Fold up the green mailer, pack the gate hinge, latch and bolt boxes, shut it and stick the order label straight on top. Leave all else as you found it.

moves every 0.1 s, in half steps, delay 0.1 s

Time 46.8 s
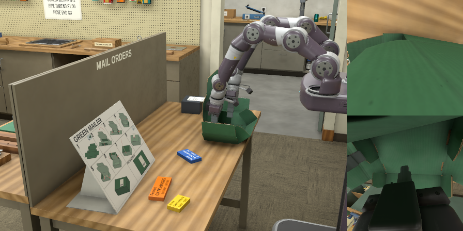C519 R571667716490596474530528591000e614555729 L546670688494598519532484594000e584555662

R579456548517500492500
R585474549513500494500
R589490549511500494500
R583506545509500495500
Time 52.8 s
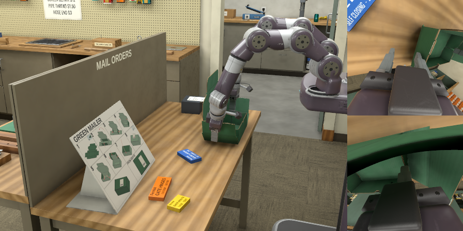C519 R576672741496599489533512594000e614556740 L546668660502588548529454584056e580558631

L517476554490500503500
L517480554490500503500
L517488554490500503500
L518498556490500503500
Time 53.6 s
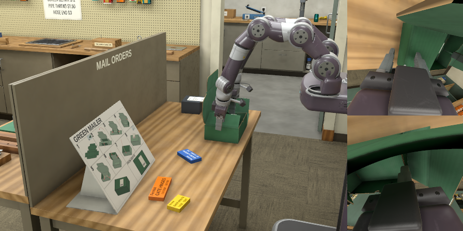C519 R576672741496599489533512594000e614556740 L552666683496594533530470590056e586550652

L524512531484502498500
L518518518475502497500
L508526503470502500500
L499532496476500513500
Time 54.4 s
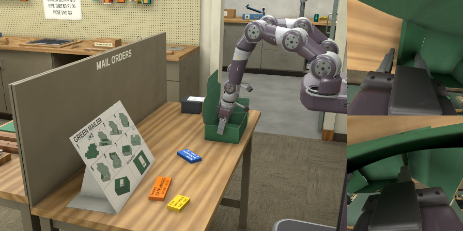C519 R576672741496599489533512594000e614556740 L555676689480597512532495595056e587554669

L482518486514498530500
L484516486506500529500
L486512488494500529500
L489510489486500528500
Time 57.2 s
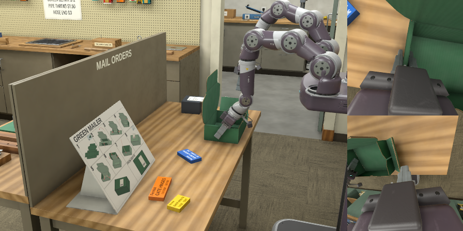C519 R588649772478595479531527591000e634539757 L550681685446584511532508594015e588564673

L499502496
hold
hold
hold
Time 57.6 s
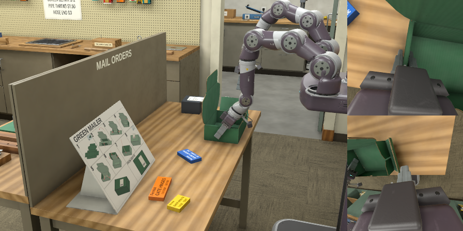C519 R588649772478595479531527591000e635539759 L549681685446584511532508594015e588564673

hold
R501498496
hold
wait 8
R494514503487500506540
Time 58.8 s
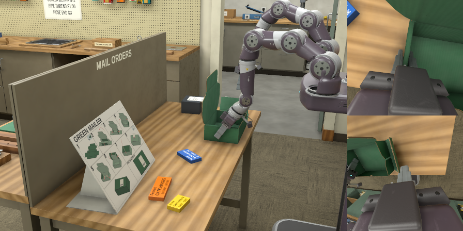C519 R588648772478595479531527591000e635539758 L549681685446584511532508594015e588564673

R489532508473500510540
R491560507475500509540
R496582499483500506522
R496584484491502505500
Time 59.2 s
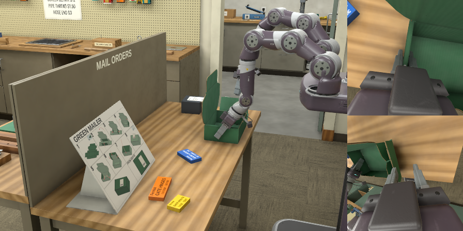C519 R586658773474590464529543586055e633549766 L549681685446584511532508594015e588564673

R492568473494502503500
R487526459500500502500
R483490450504500499500
R481472446506500499500
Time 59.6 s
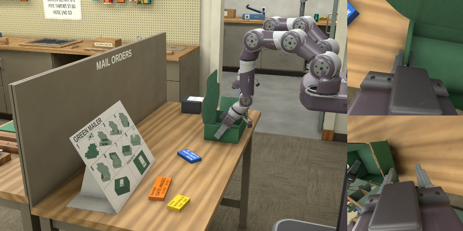C519 R583669767472588462529546584056e629560767 L549681685446584511532508594015e588564673

R481472446508500497500
R478478444510500497500
R478486442512500496500
R478496442512500496500
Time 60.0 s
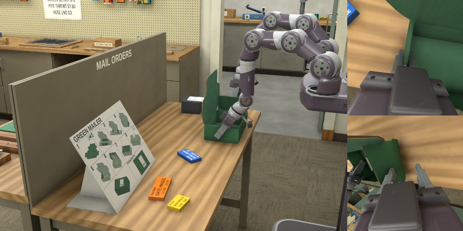C519 R579664755474591468530539587056e626553757 L550681685446584511532508594015e588564674

R478506444510500497500
R481518448511500494500
R485524451513500494500
R494518456513500492500
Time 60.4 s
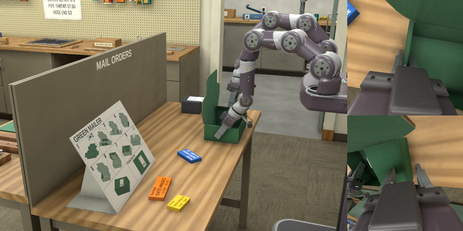C519 R574667743478595477531530590056e621551746 L549681685446583511532508594015e588564673

R501512462515498488500
R505518475518498483500
R505526491524498483500
R500526502524500495500
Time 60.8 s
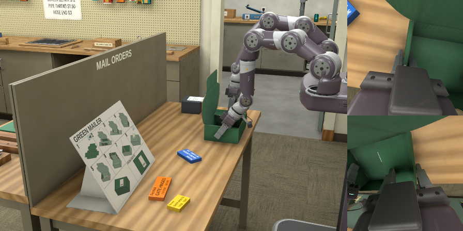C519 R574670737487599489532515593056e615552738 L549681685446583511532508594015e588564673

R497524510523502509500
R494518503517502518500
R494514497507500521500
R495512509509500521500
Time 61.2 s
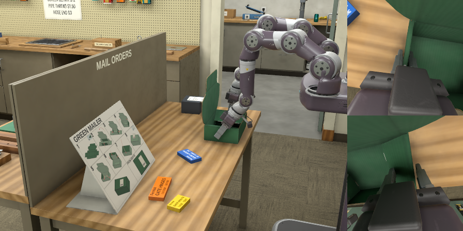C519 R573675737480598503533504594056e612554732 L549681685446583511532508594015e588564673

R496512517509502521500
R496514519507502525500
R496516517508502531500
R498516516512502529500
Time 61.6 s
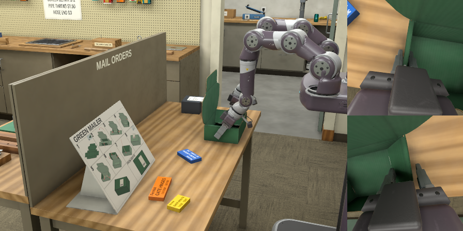C519 R571678740462592508533505594056e612557733 L549681685446583511532508594015e588564674

R498516516517500522500
R500512516526500511500
R504510516530500500500
R505506509522500495500
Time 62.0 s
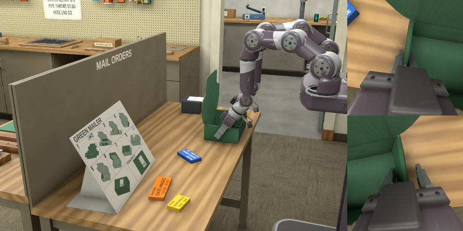C519 R571681743450584521532496594056e611564731 L549681685446583511532508594015e588564673

hold
hold
hold
R503502504500500500460
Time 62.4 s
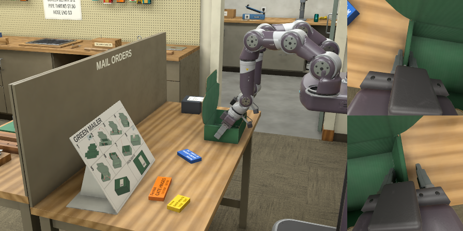C519 R571682744451583526532489594057e610565728 L549681685446583511532508594015e588564674

R503502504500500500460
R505502507502502498471
hold
R504502501
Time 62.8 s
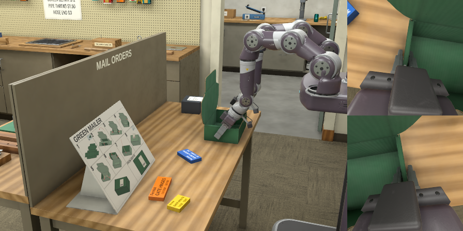C519 R571681744450583525532491594017e610565729 L549681685446583511532508594015e588564674

R504502501504502497493
hold
R504502503504502497504
hold
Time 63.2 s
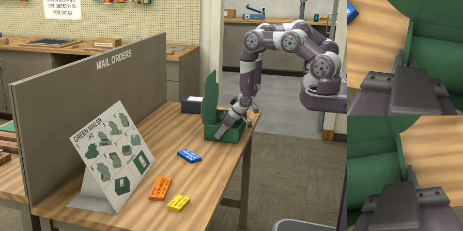C519 R571681744450583524531492595016e610565729 L549681685446583511532508594015e588564674

L499498496
L497498496
R505504505 L497498496
L497498496
hold
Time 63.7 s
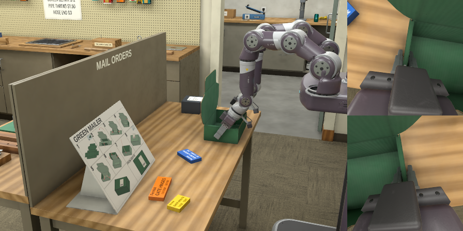C519 R571681744450583524532492595016e610565730 L549681685446583511532508594015e588564674

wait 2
R505508505506502497508 L499504496494500503508
R504512503506502499500 L499508496
R503516504 L499512496496500503500
R503518504504502501508 L500516498499500504500
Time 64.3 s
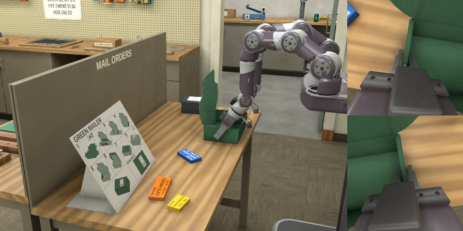C519 R571682744450583525532490594017e610565729 L549682685446583511532509594016e588565674

R503520504504502503500 L500520498499498504508
R503522504 L500524498497500506500
R503524504504502503500 L500526498499500508500
R502526502505500505500 L500528498
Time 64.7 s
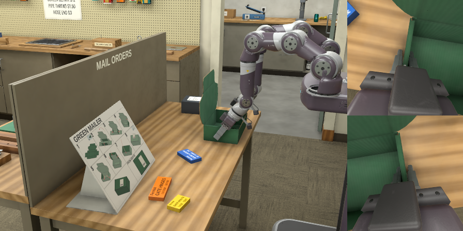C519 R571683744449582526532490594018e609567729 L549683685444582511532509594018e588566674

R502526502 L500528498499502508500
hold
hold
hold
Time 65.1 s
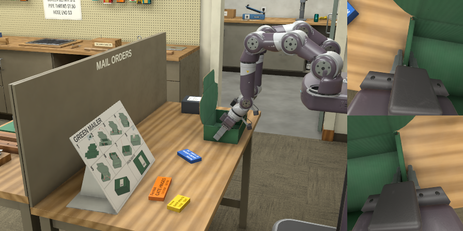C519 R571683744449582526532490594017e609567729 L549683685444582511531509595017e588567674

hold
hold
R503526504505500505490 L500526498499502508490
hold
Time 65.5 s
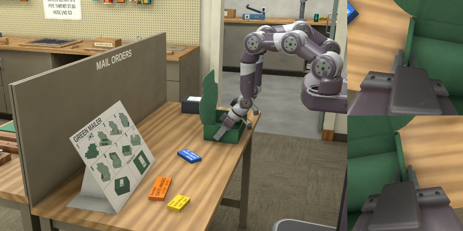C519 R571683744449582526532490594017e609567729 L549683685444582511531509595017e588567674

Re485528492
R503522504508500503524 L500522498495502509525
R504514503508500499500 L500512498495502505500
R504504503506500497500 L502502498494502503500
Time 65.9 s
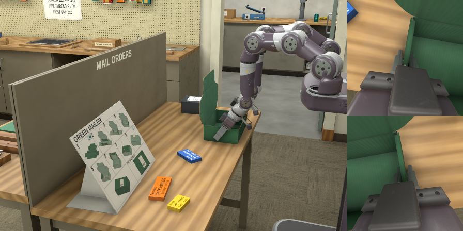C519 R571683744449582525533492594018e609567729 L549683685445583512531508595030e588567674

R502494500504500499500 L500490498497502504500
R500484500496498501500 L500480500504502499500
R502476498484498498500 L503474504513502488500
R505470495477498493500 L506472501515502480500
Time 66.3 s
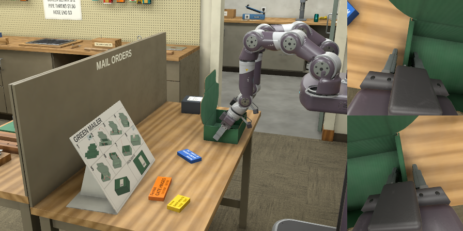C519 R571682744452584524532491594040e610564730 L549681685448584511533508594041e588564673

R505468495476498487500 L506470499513502476500
R508466499481500480500 L506468499505500475500
R508464501488502473500 L506464497494500473500
R505464493490500473500 L505462495488500473500
